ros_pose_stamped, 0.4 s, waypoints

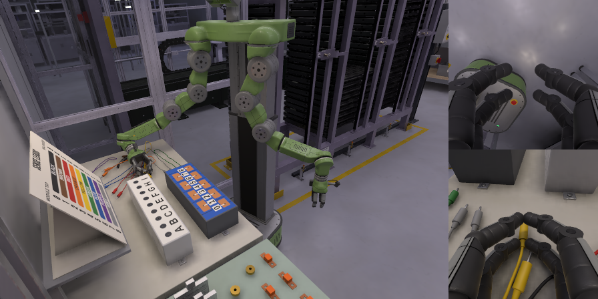R 497 -228 848, 14 90 -42, 99 -15 0, 0, tips 18 -6 148, 18 8 148, -18 9 148, -18 -11 148. L 10 487 667, 0 0 -100, 89 46 0, 26, tips 18 21 147, 18 -21 147, -18 -21 147, -18 21 147. Base. Camera 1078 839 1586, -65 -58 -49, -64 76 -6
right_pose: {position: {x: 0.4970, y: -0.2276, z: 0.8478}, orientation: {x: -0.640, y: -0.549, z: -0.408, w: 0.351}}
right_gripper: {position: 0.0000}
right_thumb: {thumb_x: 0.0184, thumb_y: -0.0056, thumb_z: 0.1479}
right_index: {index_x: 0.0184, index_y: 0.0075, index_z: 0.1480}
right_middle: {middle_x: -0.0184, middle_y: 0.0089, middle_z: 0.1475}
right_ring: {ring_x: -0.0184, ring_y: -0.0113, ring_z: 0.1482}
left_pose: {position: {x: 0.0099, y: 0.4869, z: 0.6671}, orientation: {x: -0.517, y: -0.856, z: -0.001, w: 0.001}}
left_gripper: {position: 0.0260}
left_thumb: {thumb_x: 0.0185, thumb_y: 0.0209, thumb_z: 0.1466}
left_index: {index_x: 0.0184, index_y: -0.0211, index_z: 0.1467}
left_middle: {middle_x: -0.0184, middle_y: -0.0213, middle_z: 0.1468}
left_ring: {ring_x: -0.0184, ring_y: 0.0211, ring_z: 0.1468}
base: {forward: 0.0000, left: 0.0000, turn_left: 0.000}

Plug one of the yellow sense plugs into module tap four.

right_pose: {position: {x: 0.4974, y: -0.2271, z: 0.8458}, orientation: {x: -0.642, y: -0.552, z: -0.404, w: 0.345}}
right_thumb: {thumb_x: 0.0184, thumb_y: -0.0010, thumb_z: 0.1452}
right_index: {index_x: 0.0184, index_y: 0.0022, index_z: 0.1446}
right_middle: {middle_x: -0.0184, middle_y: 0.0039, middle_z: 0.1448}
right_ring: {ring_x: -0.0184, ring_y: -0.0043, ring_z: 0.1445}
left_pose: {position: {x: 0.0105, y: 0.4875, z: 0.6668}, orientation: {x: -0.517, y: -0.856, z: -0.004, w: 0.001}}
left_gripper: {position: 0.0255}
left_thumb: {thumb_x: 0.0185, thumb_y: 0.0206, thumb_z: 0.1466}
left_index: {index_x: 0.0184, index_y: -0.0212, index_z: 0.1467}
left_middle: {middle_x: -0.0184, middle_y: -0.0213, middle_z: 0.1467}
left_ring: {ring_x: -0.0184, ring_y: 0.0205, ring_z: 0.1468}
